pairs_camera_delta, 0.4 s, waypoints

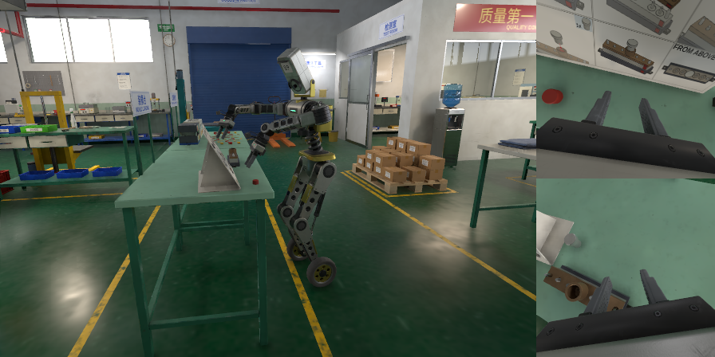R -317 -277 2053, -40 91 -15, -69 -18 70, 50. L -106 -74 1620, -50 86 13, -21 -26 94, 50. Base. Camera 424, -2 -96 -26

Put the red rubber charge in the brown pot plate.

R: position x=+0 y=+0 z=+0 | L: position x=+45 y=+58 z=-127 rotation rx=-0.4 ry=-18.9 rz=-6.3
